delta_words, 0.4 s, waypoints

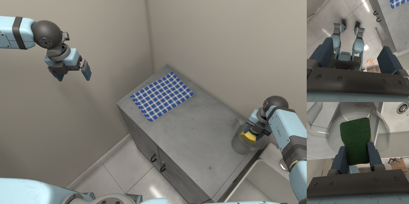R 370 771 315, -16 97 -18, 76 0 -65, 40. L -327 485 442, 0 100 0, 100 0 -4, 94. Camera 1839, -7 84 54, 100 8 0

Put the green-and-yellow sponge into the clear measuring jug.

R left 1 down 49 near 1 tipaway 0 close 2 L near 1
